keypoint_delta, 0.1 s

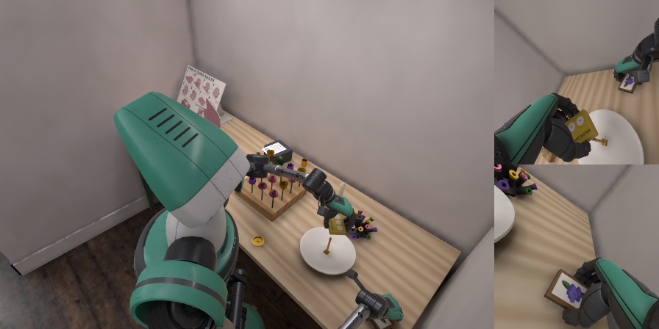R 431 1012 432, 0 100 1, 93 -1 37, 56, tips 15 8 124, 21 80 125, 4 79 125, -12 80 122, -28 90 109. L 310 819 647, 1 100 1, -100 1 9, 51, tips 17 -12 124, 21 -78 125, 4 -78 126, -12 -78 121, -28 -90 109. Base. Camera 1026, 0 64 77, 100 1 0

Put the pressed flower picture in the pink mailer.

R500501500514499506485499494t500508500i500496500m500499500r500494500l500500500 L500500500515500499486500501t498483498i500508499m499505499r500502500l500500500 B500500500
